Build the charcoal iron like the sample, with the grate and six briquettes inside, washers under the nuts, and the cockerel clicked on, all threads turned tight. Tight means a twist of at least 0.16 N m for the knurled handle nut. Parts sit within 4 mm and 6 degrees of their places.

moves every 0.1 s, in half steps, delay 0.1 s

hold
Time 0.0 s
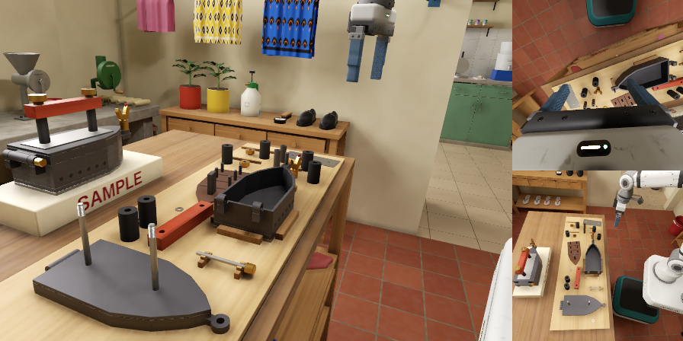C520 R558515428501600500438500422110e603427352

B503500500
B510500500
B515500500
B513500500
hold
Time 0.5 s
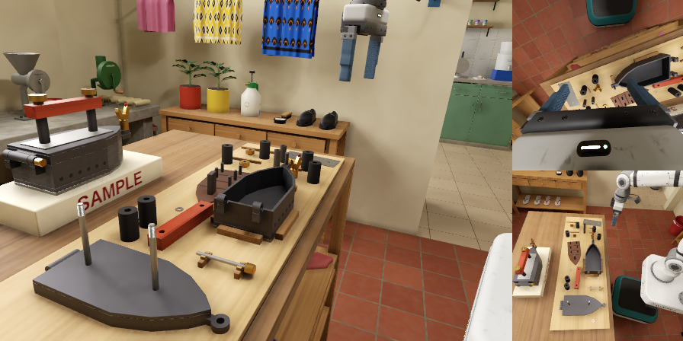C520 R555516431501600500438500422110e600427354

hold
hold
hold
hold
hold
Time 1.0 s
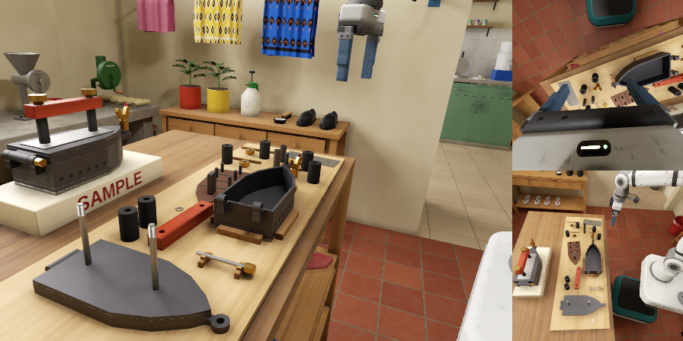C520 R554516431501600500438500422110e599427355

hold
hold
R496494499500502500500
R486490498500506500460
R468500495500514500460
R451518492500524500460
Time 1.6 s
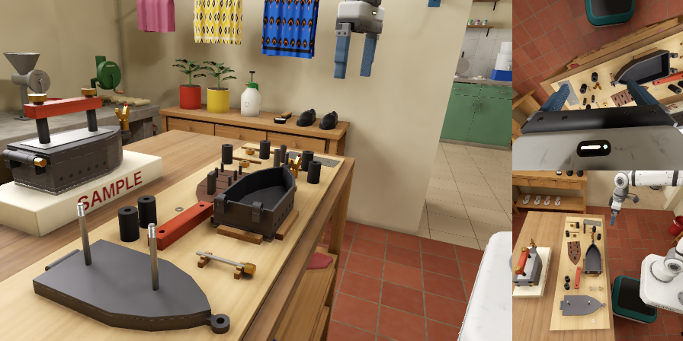C520 R552514431500600500436500423106e598427355

R435532491500532500460
R425540489500536500460
R419544486500538502460
R419544486500538502460
R421542486500538502462
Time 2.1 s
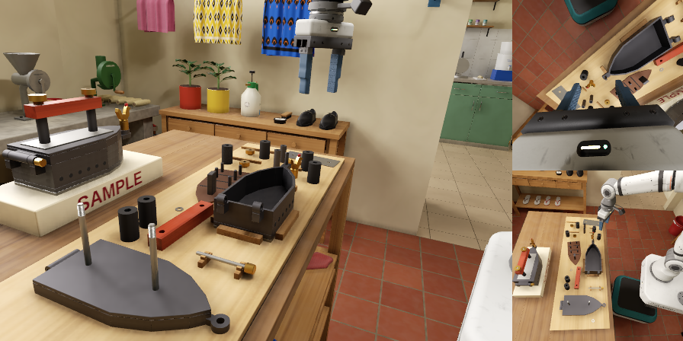C520 R534524428501600500416500446061e590429361

R421544488500538500500
R419544488500538500500
R419544488500538502500
R421542486500538502500
R421544486500538502500
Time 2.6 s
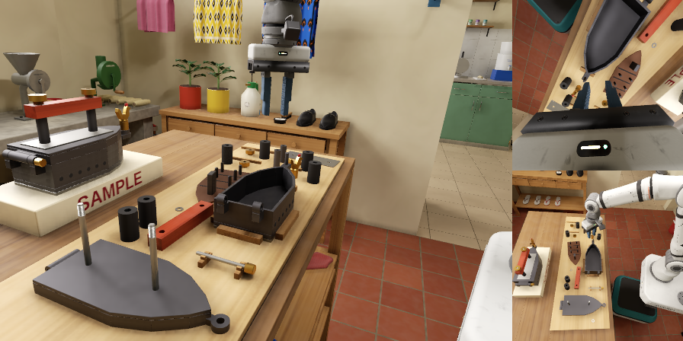C520 R513536425501600499402501479028e576435368

R419544486500538500500
R421544488500538500500
R427540487502536502500
R433538488502534502500
R445534491500526502500
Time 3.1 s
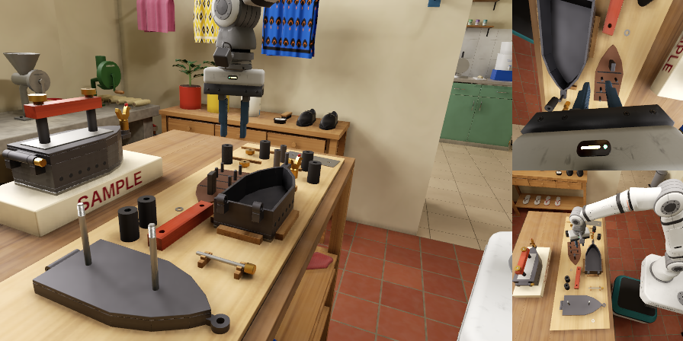C520 R493547421501600500401501512028e561444373

R456534495500520500500
R474526496500512500500
R490518496
R498508500500502502500
hold
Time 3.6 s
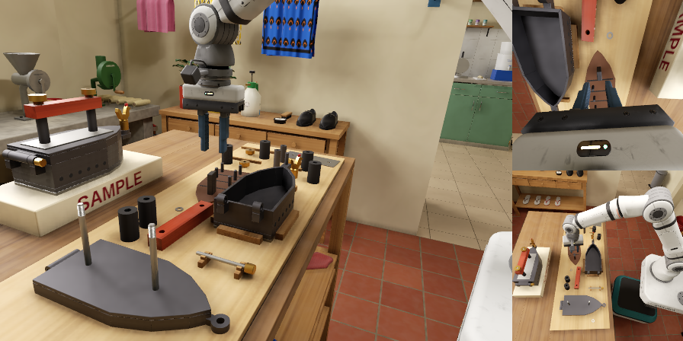C520 R485554420501600500403501525028e553450375

hold
hold
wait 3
R498512500500498500500
R494526499502498500500
R494544499
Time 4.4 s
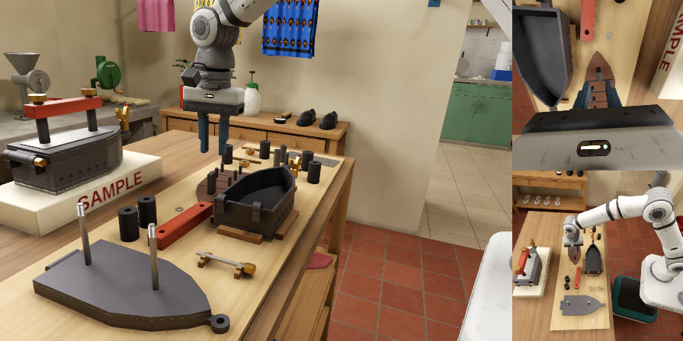C520 R484556420500600500403500525028e553451375

R498554500
R502560500
R502560500
R500552500
R500542500
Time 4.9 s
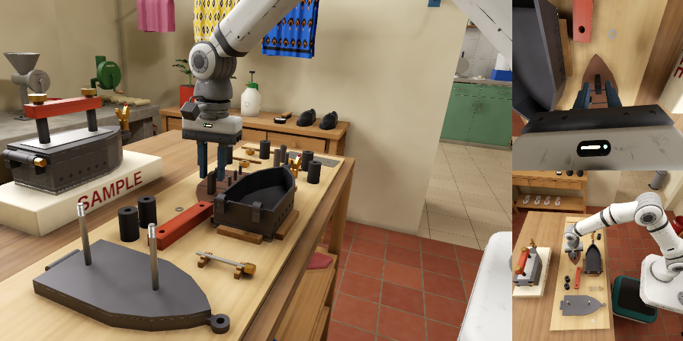C520 R484570420501600500403500525028e548456378

R500530500
R500520500
R500508500
hold
R500500500500500500472
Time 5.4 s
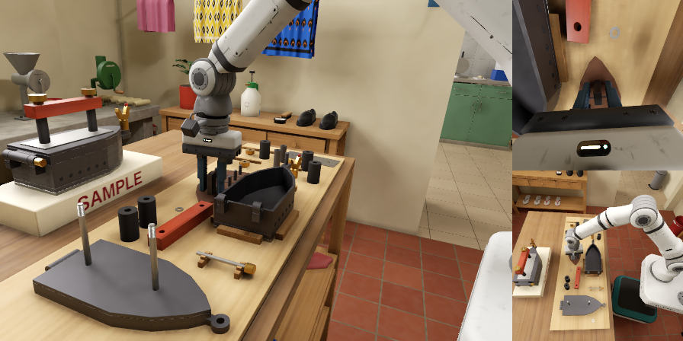C520 R484576420500600500403500525028e545459380

hold
hold
hold
hold
hold
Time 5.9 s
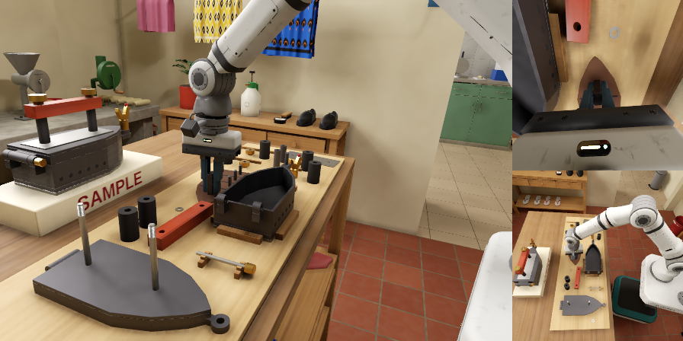C520 R484576420501600500403500525012e545460380

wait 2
R500486500
R500470500
R500444500
R502426500502498500500
R504428499502492500500
R506442499502486498500
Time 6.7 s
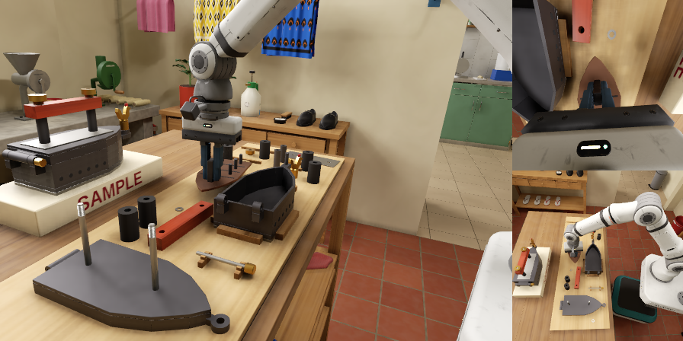C520 R484567420500600500403500525012e549455378

R508462499502478498500
R510478500502470500500
R514486498500464500500
R514488498500462498500
R514490498502464498500
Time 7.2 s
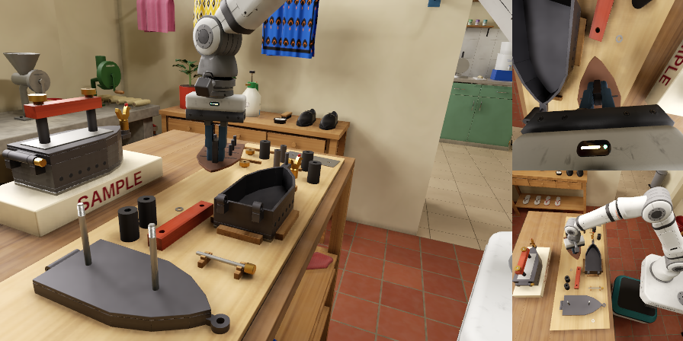C520 R486558420500600500400500502012e553451375

R516492499502464500500
R516492499502462500500
R514492498502462500500
R514494498502464500500
R514494498502464500500
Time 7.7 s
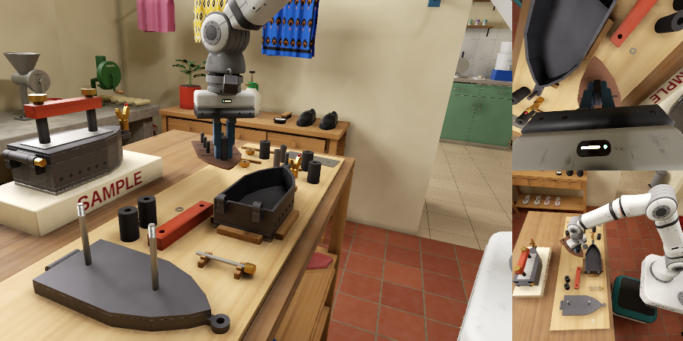C520 R490557419500600500405500468012e555448374

R514494498502464500500
R514494498502462500500
R514494498502462500500
R514494498502464500500
R514496498502464500500
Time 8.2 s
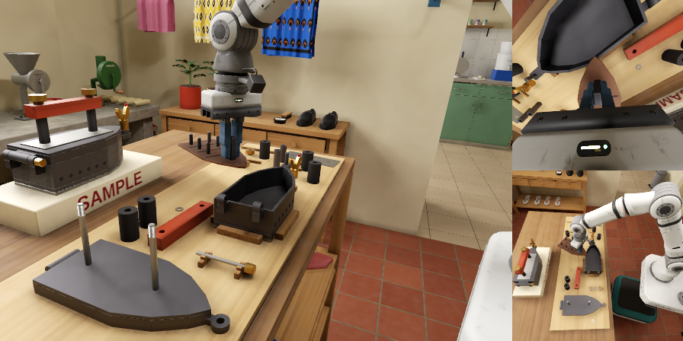C520 R494556419500600500422500438012e558446374

R514496498502462500500
R514494500502462502500
R514494498502464502500
R516494499502464500500
R514494498502462500500
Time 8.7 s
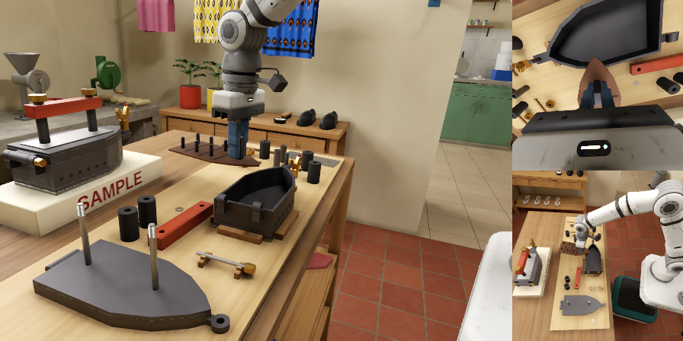C520 R497555419500600500447500415012e560444373

R514496498500462500500
R514496498500464502500
R514494498500464502500
R514494498502462502500
R514496498502462500500
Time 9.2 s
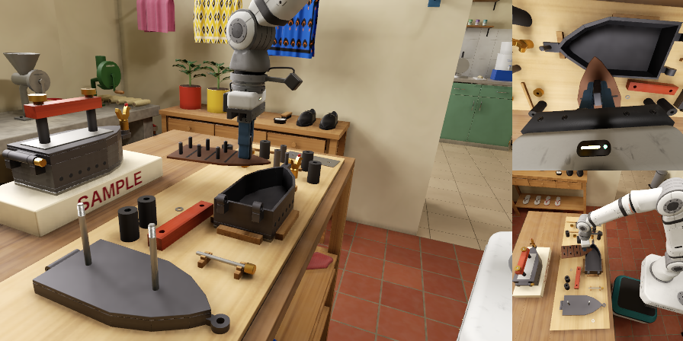C520 R501555418500600500479500402012e563443372

R514496498502464500500
R514494498500464502500
R514494498500462502500
R514494498500462500500
R514496498500464500500
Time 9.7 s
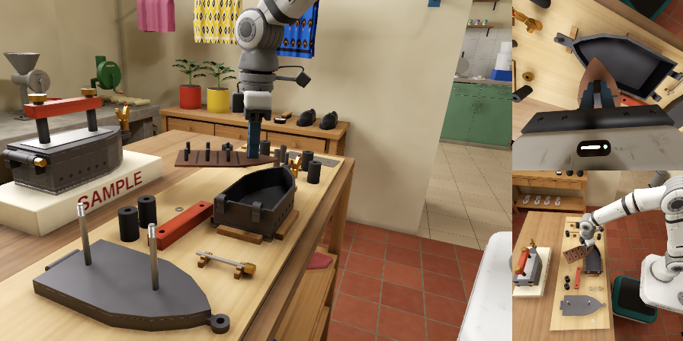C520 R505554418500600500514500401012e565441371

R514496498500464502500
R514494498500464502500
R515494496500462502500
R515496496500462502500
R514498498500464502500
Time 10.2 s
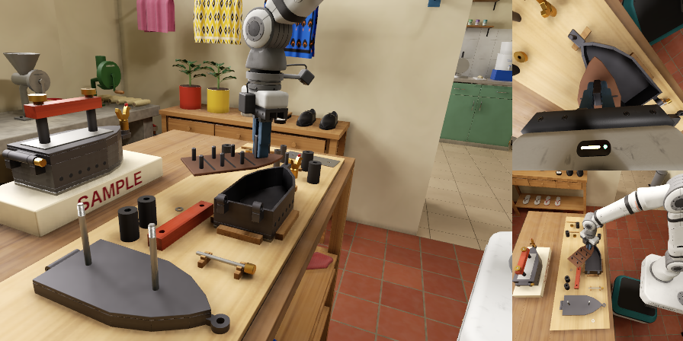C520 R509554417500600500547500412012e568439370

R514498498500464500500
R513498498500462500500
R514498498500462502500
R514500498500464502500
R515502496498464502500
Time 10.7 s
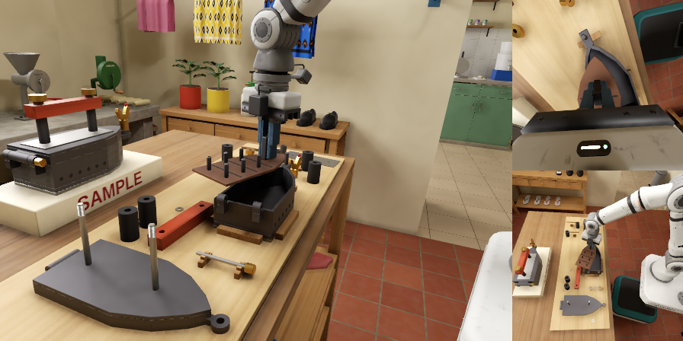C520 R512554417500600500574500433012e570438370

R513504498498466500500
R512504500498470500500
R511510498500476502500
R509514497500482502500
R504516499498490500500
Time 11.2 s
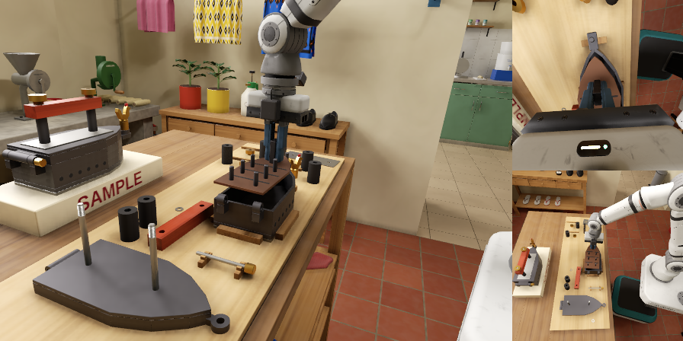C520 R516556417500600500590500457012e571438370

R500514500498496500500
R500508500
hold
hold
hold
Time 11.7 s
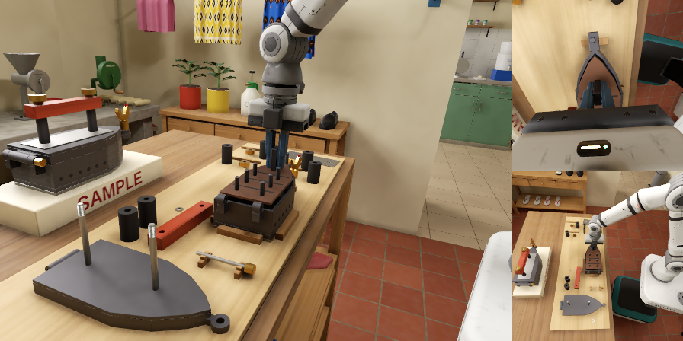C520 R516560417500600500592500462012e569439371

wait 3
R500502498498498502500
R502508500496498501500
R502514500
R500520500
R500530498
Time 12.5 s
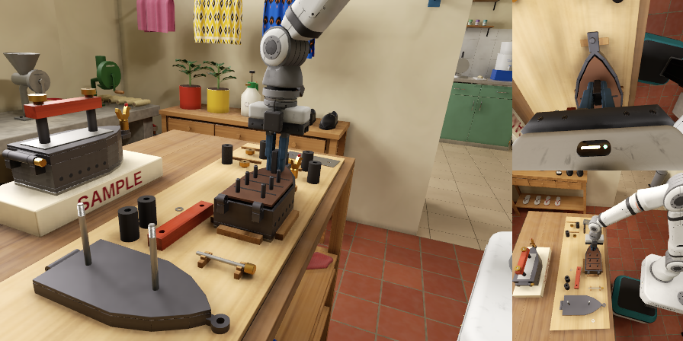C520 R516562417500600499593499463012e569440372

R500536500
R500536500
R500530500
R500520498
R500512498
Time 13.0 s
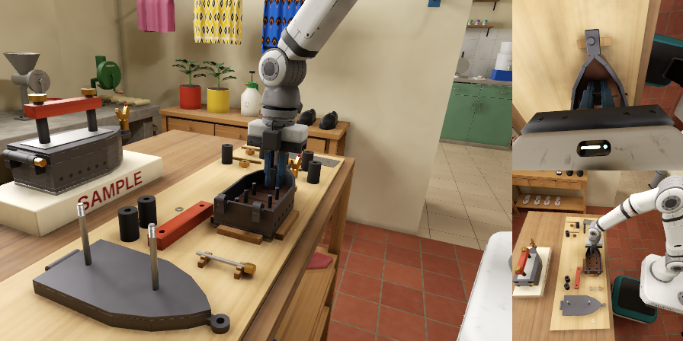C520 R516571417500600499593499463012e564443376

R500504500
hold
hold
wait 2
R500502500498500500510
hold
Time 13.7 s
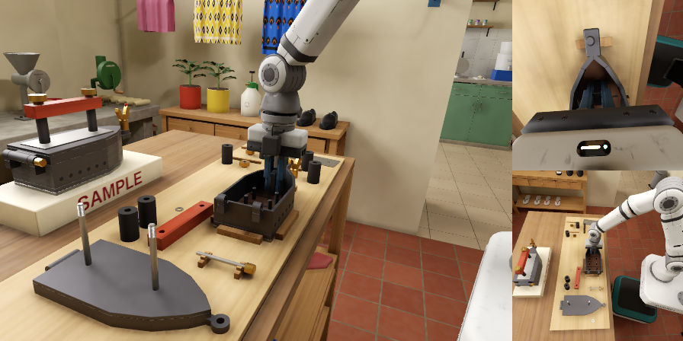C520 R516573417500600499593499463012e564444376

hold
hold
hold
hold
R500488498
R500474498
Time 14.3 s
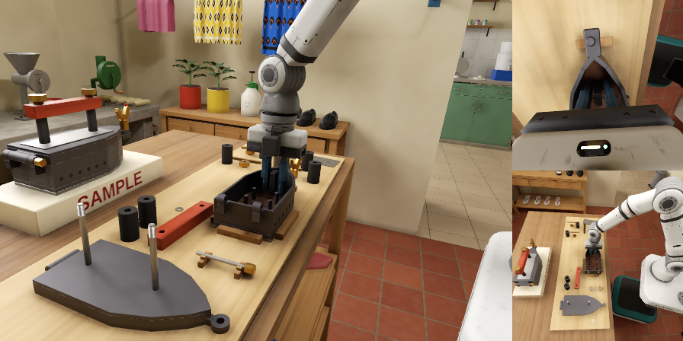C520 R516573417501600498593499463022e563444377

R502452500
R504436503500500500522
R514432515500506500500
R526442529500512500500
R544462552500520500500
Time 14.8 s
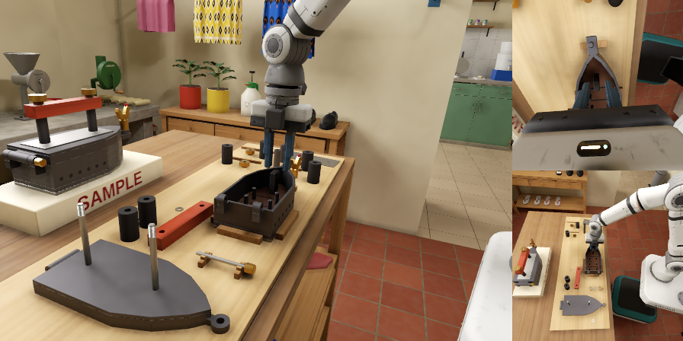C520 R518559419500600499592499460032e570439372

R557480569502526500500
R566494576502530500500
R566500576500530498500
R561506571500528498500
R552512562500524498500
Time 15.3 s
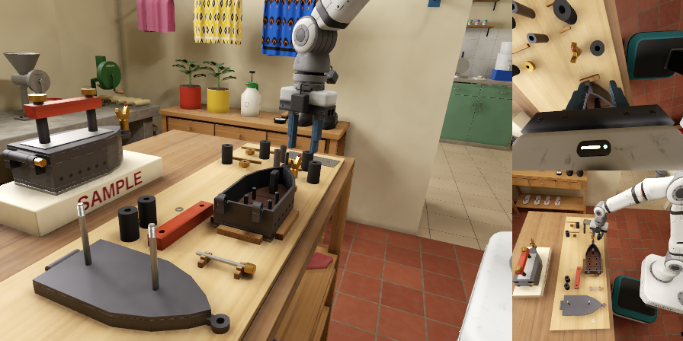C520 R534555437500600499579499439044e577438377

R543518548502520500500
R530522536502514500500
R517520521500508498500
R507514509500504498500
R502508500
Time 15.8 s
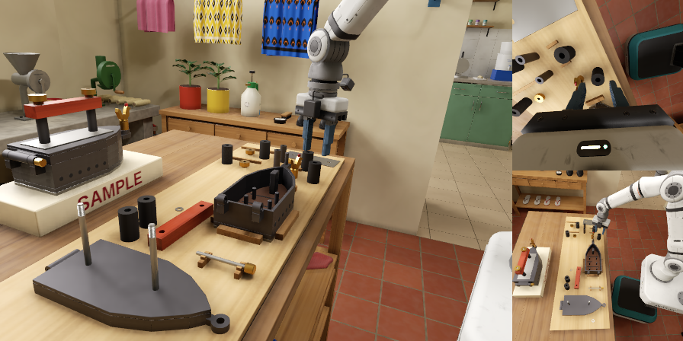C520 R542560447501600499570499429044e580441385

R500502498
hold
hold
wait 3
R500510500
R500520500
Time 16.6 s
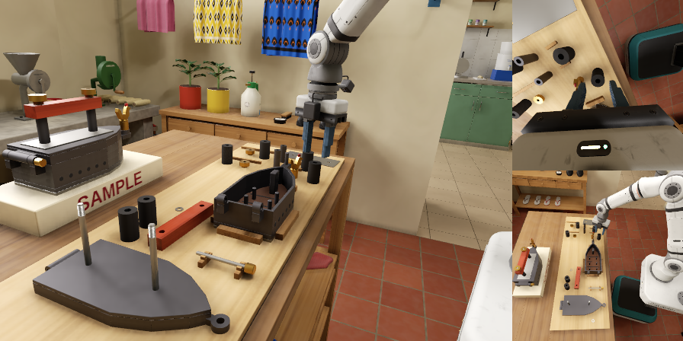C520 R542561446501600500570499429044e579442386

R502528500
R502528500
R500524500
R500516500
R500508500
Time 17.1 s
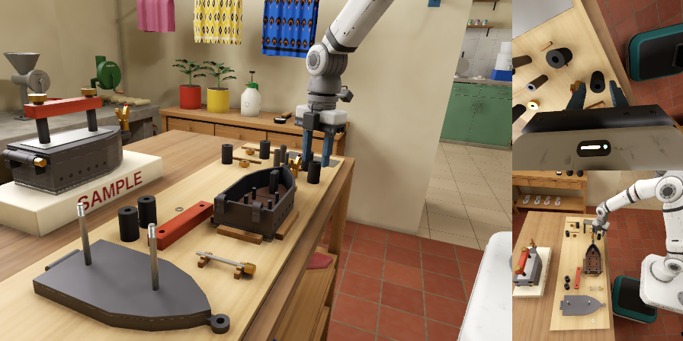C520 R542567447501600499570499429044e578444389

hold
hold
R500500500500500500483
hold
hold
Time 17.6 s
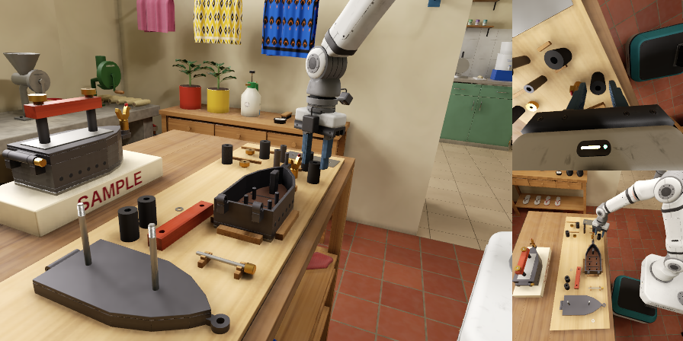C520 R542568447501600500570499429037e577445389

hold
R500500500500500500497
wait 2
R498488498500500500496
R497474493
R488458476
R477448455
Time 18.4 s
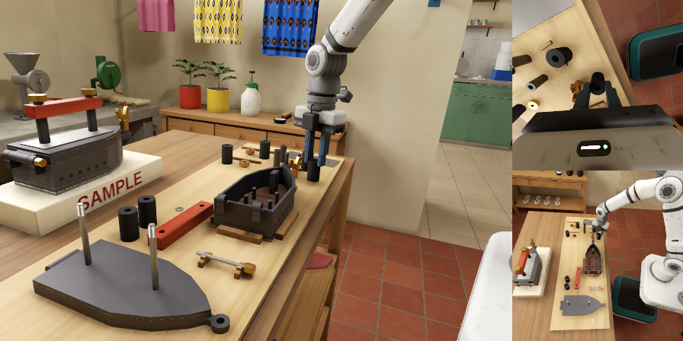C520 R542566446501600500570499429027e578444388

R468446436
R464448427
R465458431500498502500
R468468440
R476480453
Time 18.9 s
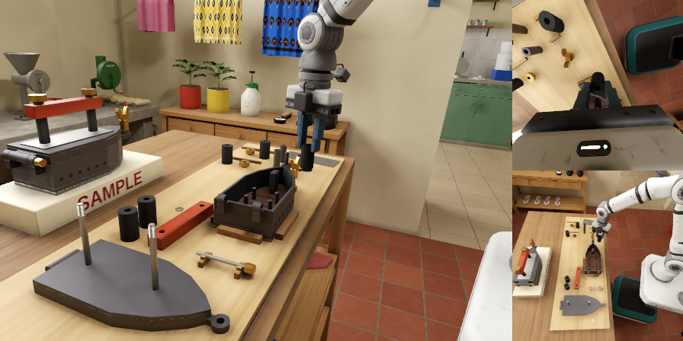C520 R534553431500600500570500429027e580436374

R480486464
R483492467
R482494462
R480496460
R478496460
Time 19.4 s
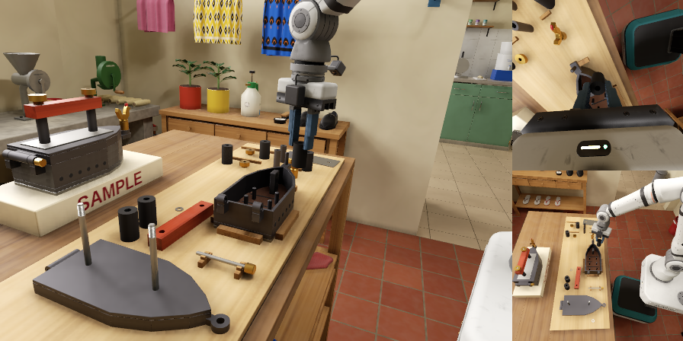C520 R528549420500600500571500429027e580433367

R482498464
R482500464
R476502453
R466502437
R459504422
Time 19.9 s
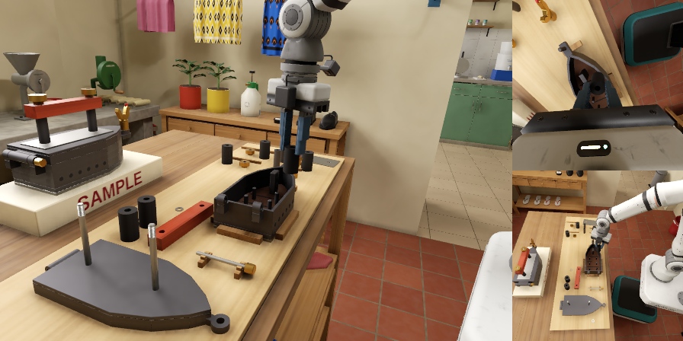C520 R523549409500600500571500429027e579432362

R456504413500498500500
R459506420
R465508431
R474516449
R482522464
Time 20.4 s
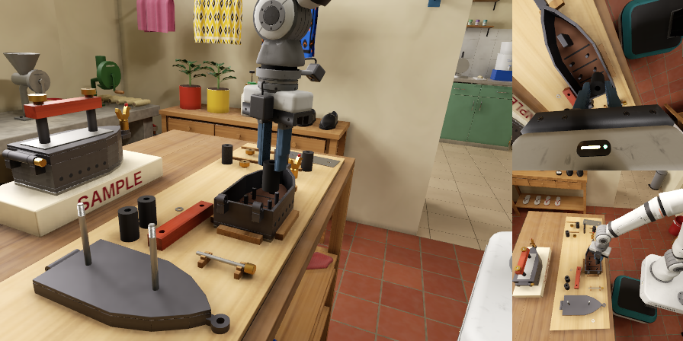C520 R512551389500600501571501430027e576432355

R491524482
R497518493
R498508500
R500502500
hold
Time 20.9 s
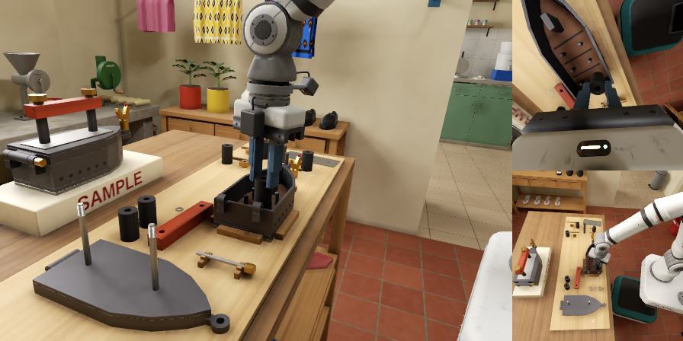C520 R510556384500600500571500430027e572433355

hold
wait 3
R500504500
R500510502500500502500
R500518502
R502522500
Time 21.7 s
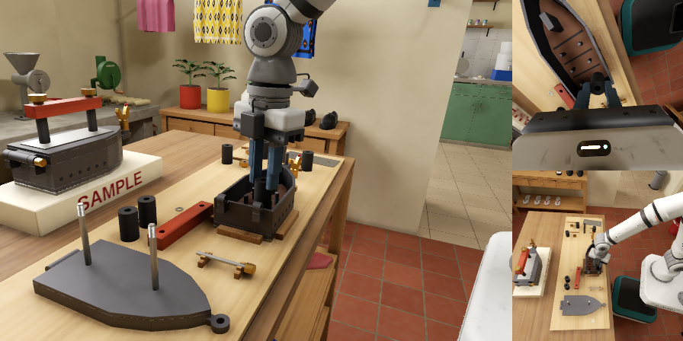C520 R510557385500600500571501430027e571434355

R502524498
R500524500
R500520500
R500514500
hold
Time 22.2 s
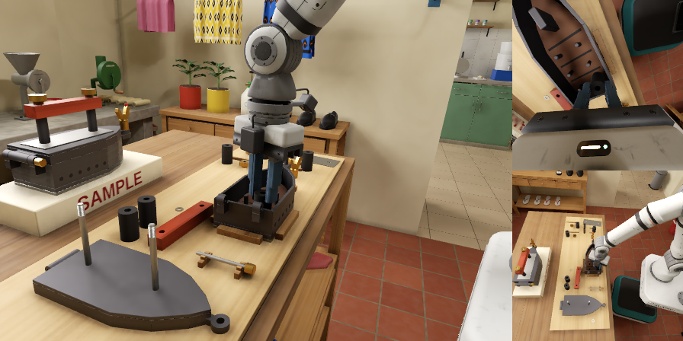C520 R510563385499600500571501430027e568435357

hold
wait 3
R500500500500500500510
R500500500500500500509
hold
hold
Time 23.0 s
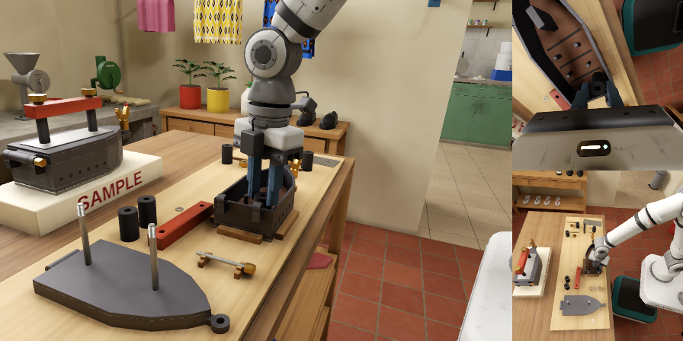C520 R510563385499600500571501430036e567436357

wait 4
R500488500
R496476499500500500508
R486468500
R478468500
R471478501
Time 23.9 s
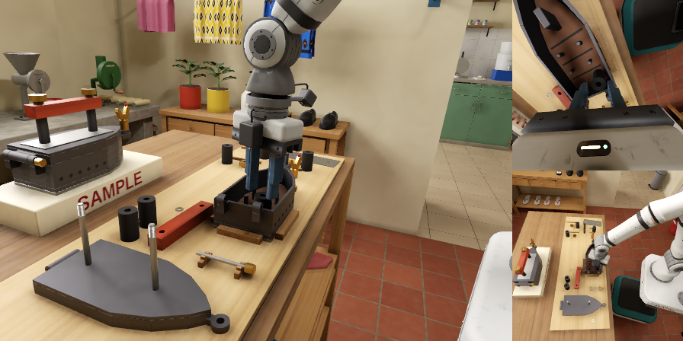C520 R509559385499600500571501430041e569435356

R469488501
R455496500
R437498501500502500500
R416500502
R402502501
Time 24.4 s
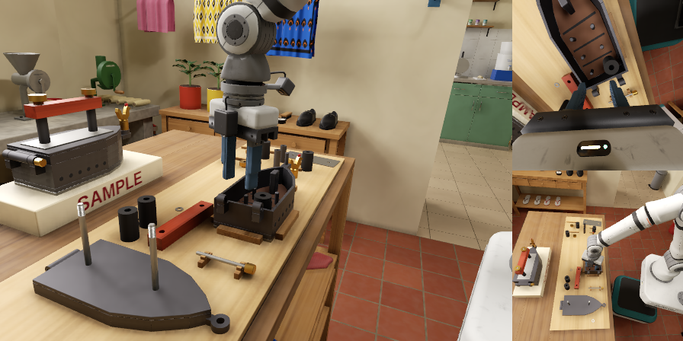C520 R498556385499600500571501429044e564437357

R396504502
R396506502500500500500
R404506502
R416506502500500500500
R435508501
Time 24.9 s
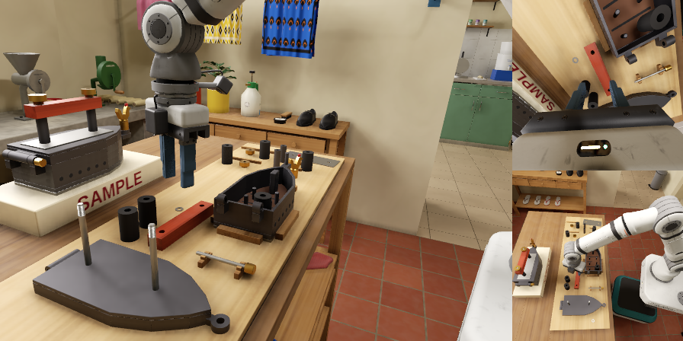C520 R472557386500600500571500429044e547449359

R451512502
R469514501
R486514502
R496508499500502500500
hold
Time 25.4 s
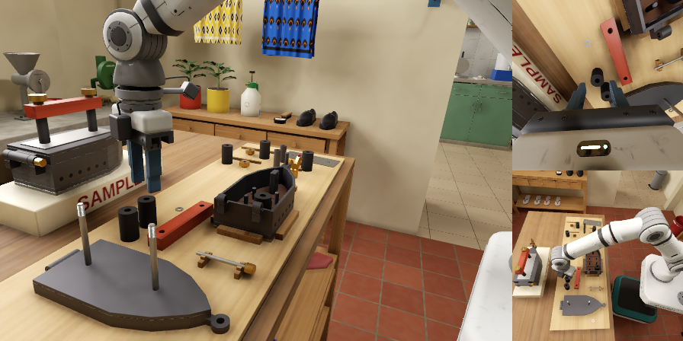C520 R460560386500600500571500429044e538457360

hold
hold
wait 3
R502510500
R502520502
R500528502
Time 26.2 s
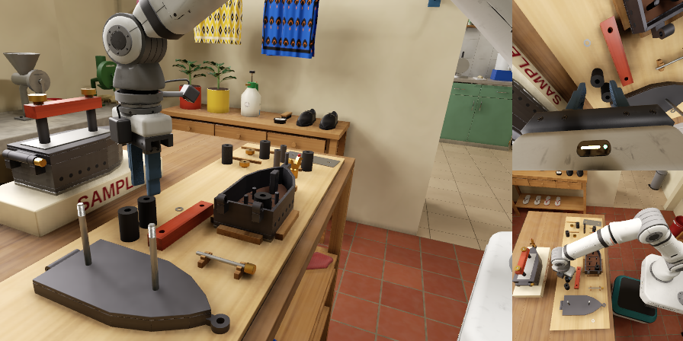C520 R460562386501600500570500428044e538458361

R500528502
R500524500498500502500
R502516500
R502508500
hold
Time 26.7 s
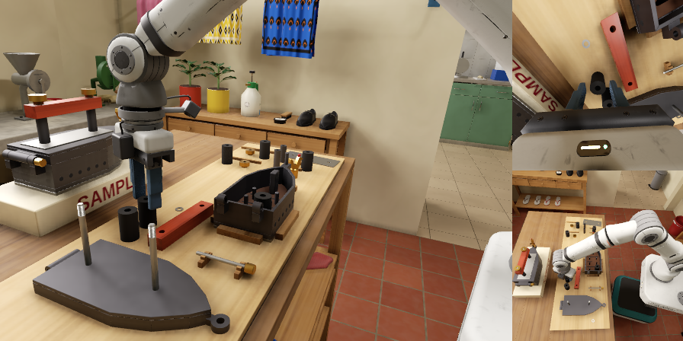C520 R460568386500600499570499428044e536460362

hold
R500500500502500500482
hold
hold
hold
hold
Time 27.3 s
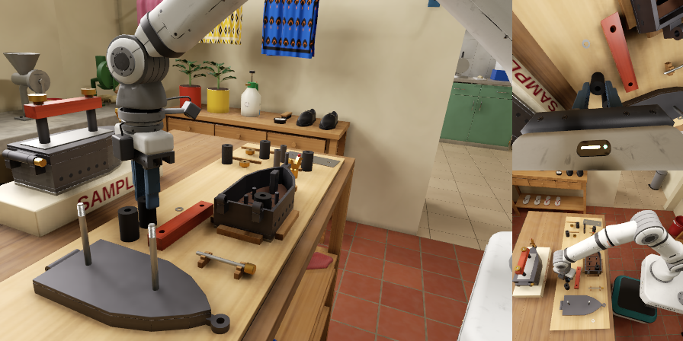C520 R460568386500600500570500428028e536460361

hold
R500498500498500500497
hold
R500500500
hold
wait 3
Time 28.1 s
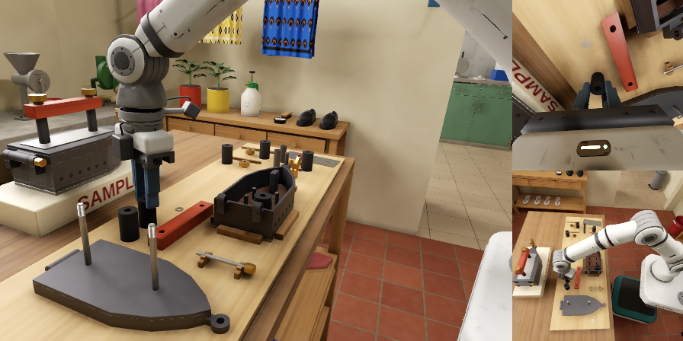C520 R460568386500600499570499428028e536460362

R502486500500500500496
R506472501
R525452506
R547442512500502500500
R566444519500506500500
R574456521500506500500
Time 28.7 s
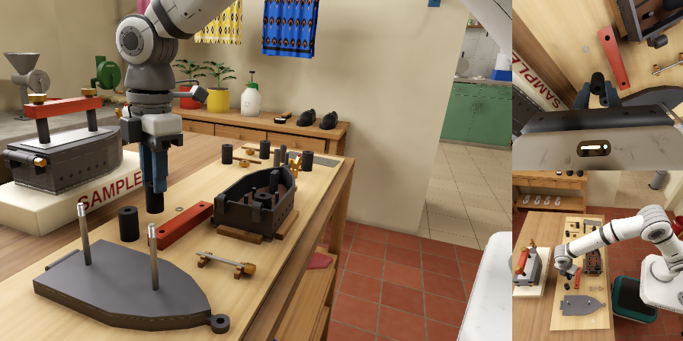C520 R465560388500600499570500428028e542454361

R566468519500504498500
R552474515500504498500
R539482511
R533486510500502500500
R537488510500502500500
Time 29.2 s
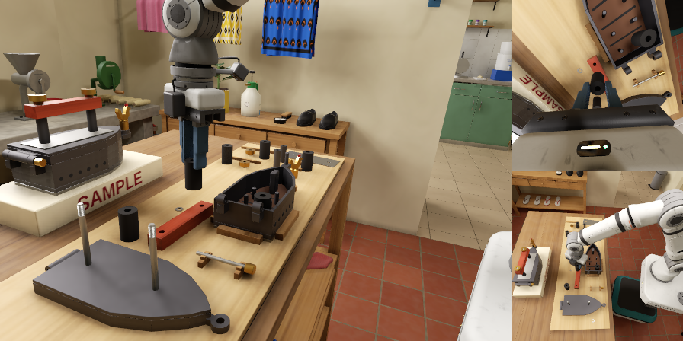C520 R480551392500600499566500425028e554444361

R542490513500504500500
R541494511500504500500
R537496510
R541500511500502500500
R546502514500504500500
